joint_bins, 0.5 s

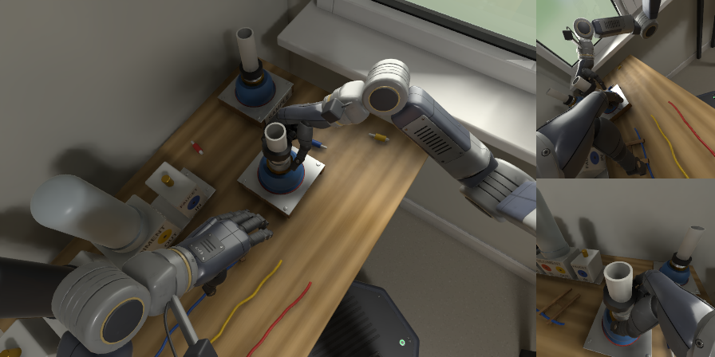R joints 40 38 -57 102 56 -74 27, 487 -35 120, -18 55 -81, 95 32 0, 42, tips 16 8 125, 15 86 126, 6 44 71, -10 41 64, -22 39 57. L joints 69 59 -74 125 89 -86 -22, 330 136 152, -3 -3 -100, -29 96 -2, 96, tips 15 19 119, 21 -113 120, 4 -113 121, -12 -114 118, -28 -111 98. Torso joints 594. Base. Camera 226 90 654, 38 -13 -91, -49 -87 -9

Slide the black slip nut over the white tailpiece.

132 127 129 130 130 126 125 130 128 129 128 128 128 128 127 128 132 128 128 129 129 128 129 128 128 128 128 128 128 128 255 128 128 128 128 128 128 128 128 128 128 128 128 128 128 128 128 128 128 128
